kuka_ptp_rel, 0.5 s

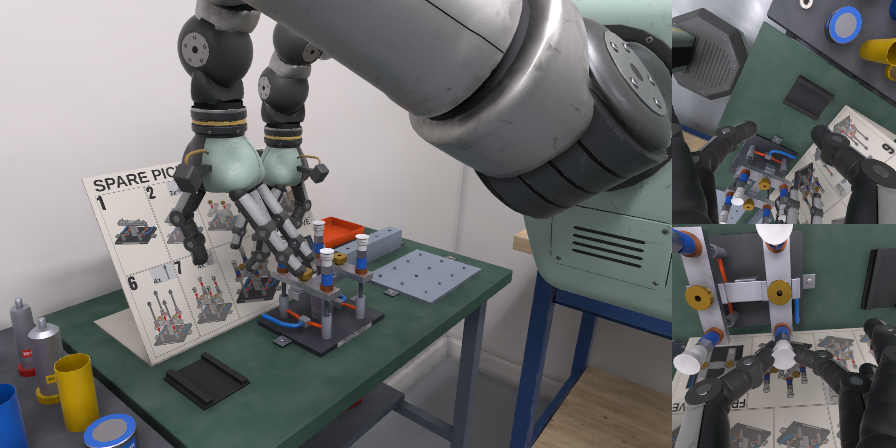R joints 114 -3 -114 79 -68 28 81, 543 69 167, 0 3 -100, -2 100 3, 14, tips 0 -17 144, 23 77 145, 0 15 145, -23 80 145. L joints 140 51 -129 128 -74 24 6, 423 272 223, 1 0 -100, 90 44 1, 50, tips 0 35 145, 23 -99 133, 0 -33 147, -23 -96 135. Torso joints 760. Base. Camera -47 613 463, 62 -71 -33, -75 -66 2

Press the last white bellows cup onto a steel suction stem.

R: PTP_REL {A1 -1.05, A2 -0.20, A3 -0.46, A4 -0.42, A5 0.47, A6 -0.73, A7 -0.15}
R: GRIP(0.0)
L: PTP_REL {A1 -0.12, A2 -0.09, A3 -0.07, A4 -0.29, A5 0.03, A6 0.01, A7 -0.21}
L: GRIP(50.4)
